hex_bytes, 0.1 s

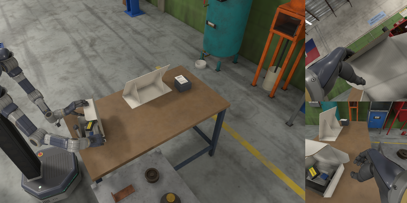R -413 1195 901, -19 82 54, 94 0 33, 29, tips 15 25 125, 21 69 125, 4 69 125, -13 70 122, -28 72 110. L -538 1175 1147, 82 50 30, -46 87 -18, 91, tips 15 6 124, 21 -100 125, 4 -101 125, -13 -99 122, -28 -99 105. Base. Camera 2186, -3 69 72, 100 4 0

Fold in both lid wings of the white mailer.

8047FB7FD800800800B238008008008008008008008008008008008008008008007FE86E8597757FB80437A800800800800800800800800800800800800800800800800800800
